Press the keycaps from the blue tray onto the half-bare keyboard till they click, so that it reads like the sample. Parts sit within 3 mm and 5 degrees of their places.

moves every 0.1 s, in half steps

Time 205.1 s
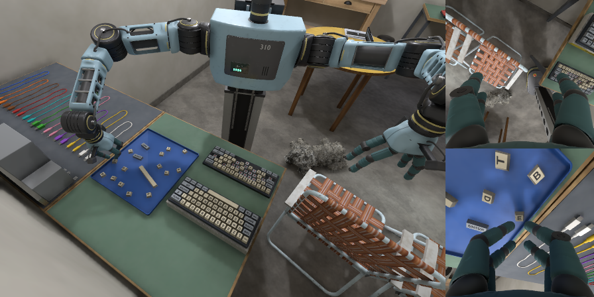C551 R398666370499597526400500497014t519485631i519515631m481515631r481485631e406585428 L602603319500600500401500513112t519566631i519434631m481434631r481566631e639564384

R503508505
R502516508500502500500
R501518506
R502514503t500505500i500495500m500495500r500505500
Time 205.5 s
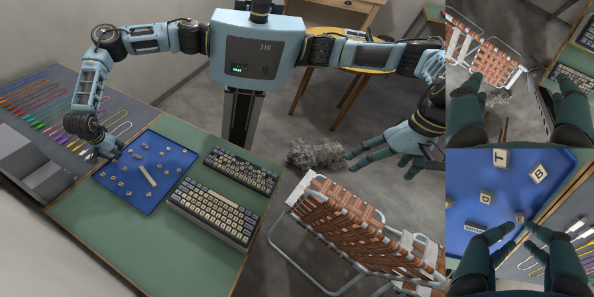C551 R398668371499597526400500498014t519485631i519515631m481515631r481485631e406586428 L602603319500600500401500513112t519566631i519434631m481434631r481566631e639564384

R501508502
R501504502t500505500i500495500m500495500r500505500
R501502502t500505500i500495500m500495500r500505500
Rt500505500i500495500m500495500r500505500
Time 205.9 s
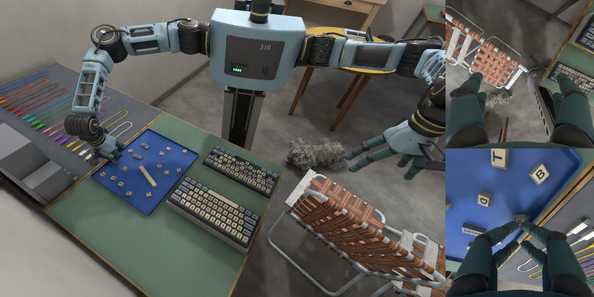C551 R399669371500597526400500498003t519491631i519510631m481509631r481491631e406586427 L602603319500600500401500513112t519566631i519434631m481434631r481566631e639564384

Rt500505500i500495500m500495500r500505500
Rt500504498i500494497m500494497r500506497
Rt500510495i500484492m500484492r500516492
Rt500516491i500476486m500476486r500524486
